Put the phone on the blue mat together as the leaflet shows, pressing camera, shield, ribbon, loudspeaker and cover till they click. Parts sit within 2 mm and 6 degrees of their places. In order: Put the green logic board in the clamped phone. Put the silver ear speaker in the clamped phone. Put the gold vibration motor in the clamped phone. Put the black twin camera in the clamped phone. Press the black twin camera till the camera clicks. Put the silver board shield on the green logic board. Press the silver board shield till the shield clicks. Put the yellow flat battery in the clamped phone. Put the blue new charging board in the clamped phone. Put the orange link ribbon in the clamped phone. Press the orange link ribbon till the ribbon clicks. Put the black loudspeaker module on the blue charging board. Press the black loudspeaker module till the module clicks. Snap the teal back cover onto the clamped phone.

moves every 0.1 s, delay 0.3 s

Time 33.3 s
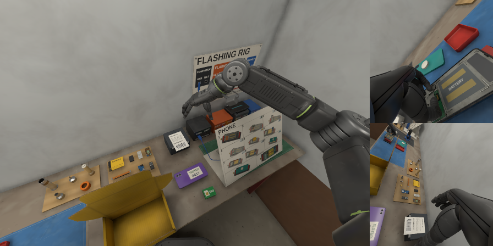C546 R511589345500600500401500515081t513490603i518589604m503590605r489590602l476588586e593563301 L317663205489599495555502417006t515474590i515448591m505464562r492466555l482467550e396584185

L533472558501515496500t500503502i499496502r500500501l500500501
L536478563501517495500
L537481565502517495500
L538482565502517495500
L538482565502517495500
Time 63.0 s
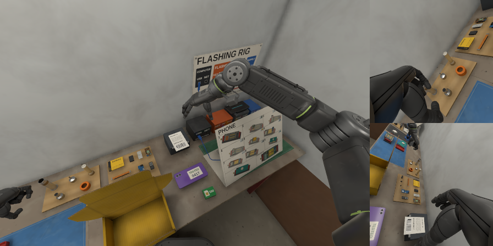C546 R511589344500600500401500515081t513490603i518589604m503590605r489590602l476588586e592564300 L367633284500600499506499400017t514481591i514440592m506464562r492466556l482467550e375531216

L562504534501534500500
L558513524501537500500
L554520517501537499500
L550527509501537499500
L547533505501537499500
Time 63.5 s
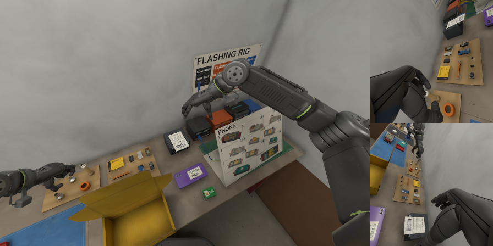C546 R511589344500600500401500515081t513490603i518589604m503590605r489590602l476588586e592564300 L395631303500600499457499410017t514481591i514440592m506464562r492466556l482467550e371540229

L544543502500535500500
L538551501500531500500
L526556501500520500500
L514554499
L505538498
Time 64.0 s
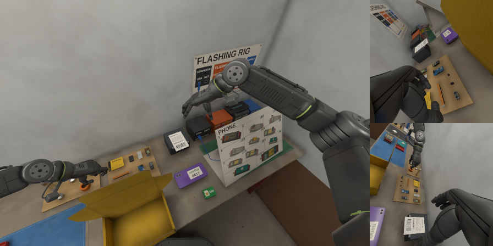C546 R511589344500600500401500515081t513490603i518589604m503590605r489590602l476588586e592564300 L413643307500600499420500440017t514481591i514440592m506464562r492466556l482467550e370558238

hold
L500505499501500501500
hold
hold
hold
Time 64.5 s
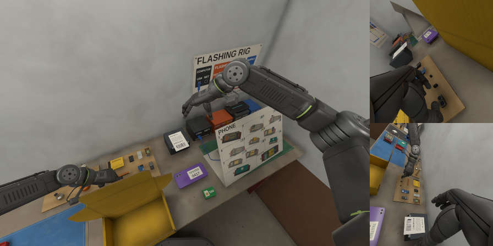C546 R511589344500600500401500515081t513490603i518589604m503590605r489590602l476588586e593564300 L420662307501600499411500455017t514481591i514440592m506464562r492466556l482467550e374574245

L500510500
L499520500501499500500
L500523499
L500517499
L500509499
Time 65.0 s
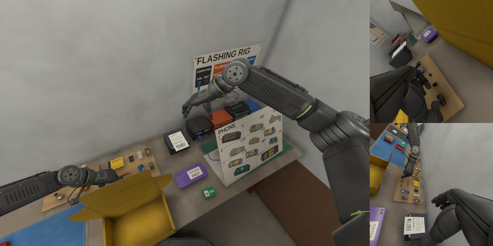C546 R511589344500600500401500515081t513490603i518589604m503590605r489590602l476588586e592564300 L419665307500600500411500455017t514481591i514440592m506464562r492466556l482467550e375576245

hold
hold
hold
Lt501497500i501503500
Lt501495500i501505500
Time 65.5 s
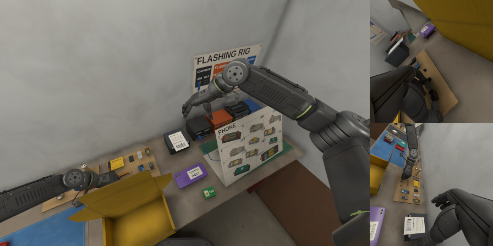C546 R511589344500600500401500515081t513490603i518589604m503590605r489590602l476588586e592564300 L419670307500600500411500455016t514481591i514441592m506464562r492466556l482467550e376579246

Li501505500
Li500505500
Lt500500499i500502499
Lt500498498i500504497m500500498r500500498l500500498
Lt500497498m500500497
Lt501495499i501504499r500500497
Lt500496499i501505499m500500497l501500498
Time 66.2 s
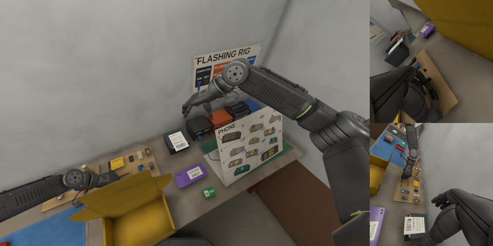C546 R511589344500600500401500515081t513490603i518589604m503590605r489590602l476588586e592564300 L419670307500600500411500455012t514478591i515445592m506464562r492466556l482467550e376579246

Lr500500498
Lm500500497r499500498l500500498
hold
Lm500500498r500500498l500500498
L501496499
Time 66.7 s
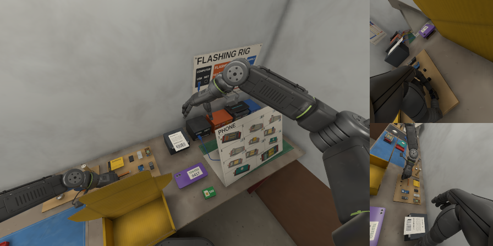C546 R511589344500600500401500515081t513490603i518589604m503590605r489590602l476588586e592564300 L419670307500600500411500455011t514478591i515445592m506464558r492466552l483467547e376579246

L501490499
L501476499m500499499r500499499l500499499
L500459499500499500500
L496443498500495500500
L491432496500487500500
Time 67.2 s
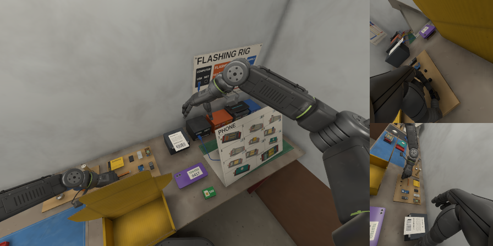C546 R511589344500600500401500515081t513490603i518589604m503590605r489590602l476588586e592564300 L419668307500600500411500455011t514478591i515445592m506464555r492466550l482467545e376578246

L484428493499478500500r499499499l500499500
L478429491499470500500
L472435487499465499500
L467443484500463499500e505433463
L459457478500462499500
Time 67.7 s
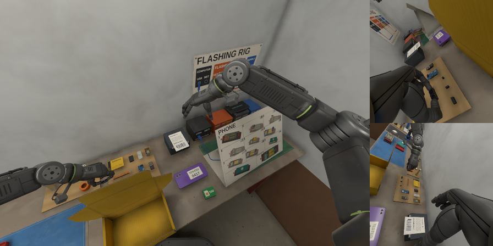C546 R511589344500600500401500515081t513490603i518589604m503590605r489590602l476588586e592564300 L415643306499600500420499441011t514477591i515445592m506463554r491465549l482466544e371561239

L450472471500463499500
L442488464500464500500
L437500460500467500500
L435509458500468500500
L433513457500470500500
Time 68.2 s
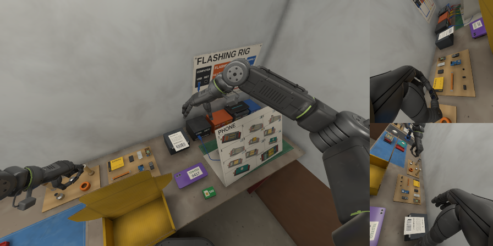C546 R511589344500600500401500515081t513490603i518589604m503590605r489590602l476588586e592564300 L399624298500600500461500408011t514477591i515445592m506463554r491464548l482465544e373533225

L433515456500469500500
L434515454499469501500
L437515453499467501500
L442515451499465501500
L448515450499463501500
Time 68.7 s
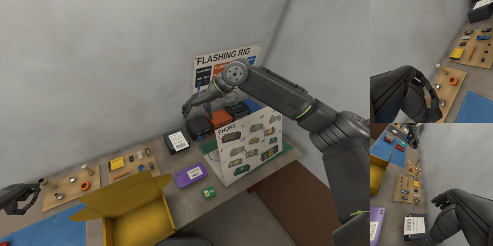C546 R511589344500600500401500515081t513490603i518589604m503590605r489590602l476588586e592564300 L371628281501600501506501400011t514477591i515445592m506463554r491464548l482465544e378528211

L454515449499462501500
L460516449500462501500
L463516450500461501500
L465516450499461500500
L465515450499461500500e517531482
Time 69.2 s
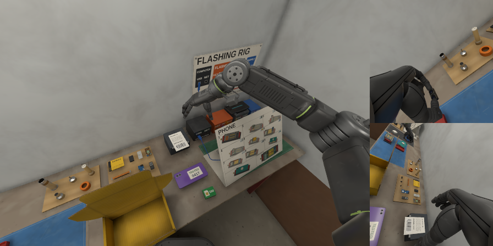C546 R511589344500600500401500515081t513490603i518589604m503590605r489590602l476588586e593564301 L349635261501600500554500416011t514477591i515445592m506463554r491464548l482465544e384542191

L465515450499462500500e509520492
L464514450499462501500e502511499
L464514450499462501500e498509503
L463514450499461501500e497514505
L463514450499461501500
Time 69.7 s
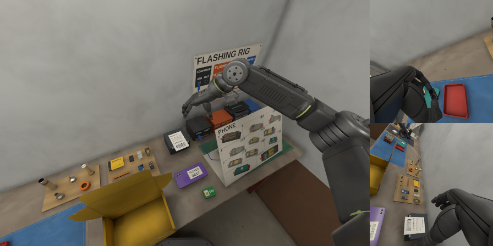C546 R511589345500600500401500515081t513490603i518589604m503590605r489590602l476588586e592564301 L334642240501600501590499457011t514477591i515445592m506463554r491464548l482465544e392557180

L464514450499461501500
L465518451499462501500
L465525452499463501500
L471533461499469501500e491538525
L482539475e493539525
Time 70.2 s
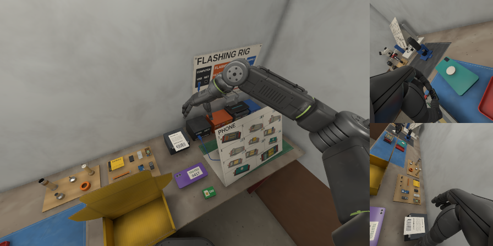C546 R511590345500600500401500515081t513490603i518589604m503590605r489590602l476588586e592564301 L318649220501600501599499512011t514478591i515445592m506463554r491464548l482465544e391563181

L493534489499491501500
L498521497
hold
hold
L501499499499500500500
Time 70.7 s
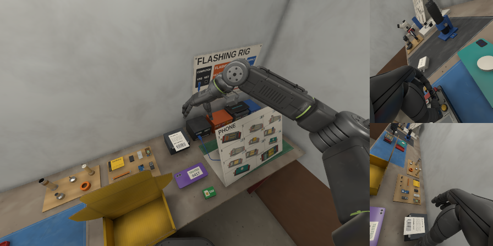C546 R512590345500600500401500515081t513490603i518589604m503590605r489590602l476588586e593564301 L310664207500600501590499544011t514478591i515445592m506463554r491464548l482465544e389578191

hold
hold
hold
L500500499500499500500
L500501499500498500500
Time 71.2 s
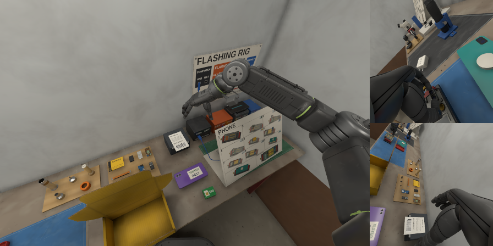C546 R511590345500600500401500515081t513490603i518589604m503590605r489590602l476588586e593564301 L309664207500600500590500544011t514478591i515445592m506463554r491464548l482465544e388579191

L500502499
L501502499
L501502499
L501502499
L501502499
L501502499
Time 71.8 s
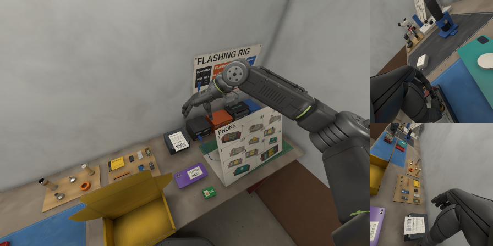C546 R511590345500600500401500515081t513490603i518589604m503590605r489590602l476588586e593564301 L309665207500600500589500545011t514478591i515445592m506463554r491464548l482465544e388580192

L501502500
hold
L501501499
L501502499
hold
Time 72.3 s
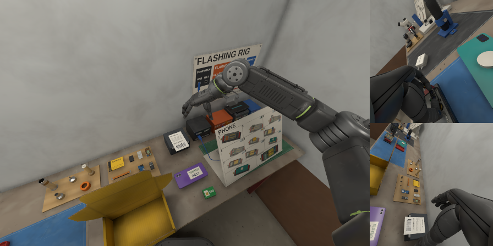C546 R511590345500600500401500515081t513490603i518589604m503590605r489590602l476588586e592564301 L309666207500600500589500545011t514478591i515445592m506463554r491464548l482465544e388580193

L501499499
hold
hold
hold
hold
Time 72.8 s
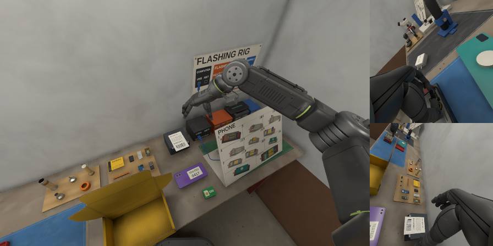C546 R511590345500600500401500515081t513490603i518589604m503590605r489590602l476588586e592564301 L309667207500600500589500545011t514477590i515445592m506463554r491464548l482465544e388581193

hold
Lt500497499
Lt500499499i500502499
Lt500501500i500499500
hold
Lt500502500i500498500
Lt500503500i500497500
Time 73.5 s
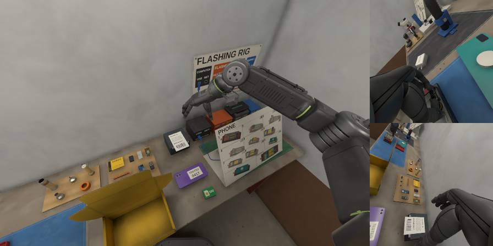C546 R511590345500600500401500515081t513490603i518589604m503590605r489590602l476588586e592564301 L309666207500600500589500545011t514477591i515445592m506463554r491464548l482465544e388581193

hold
hold
Lt500499500m500501503r500501502l500501502
Lt500499500m500500505r500501504l500501503
Lm500500505r500500503
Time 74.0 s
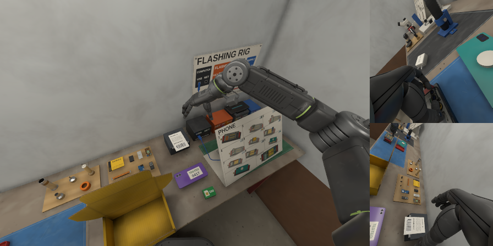C546 R511590345500600500401500515081t513490603i518589604m503590605r489590602l476588586e592564301 L309666207500600500589500545016t514481590i515441592m506463554r491464548l482465544e388581193

L500498499m500500504r500500503l500500502
L501496499m500500503
L501494499i499500499l500500501
L501494500r500500502l501500501
L501495499l501500501
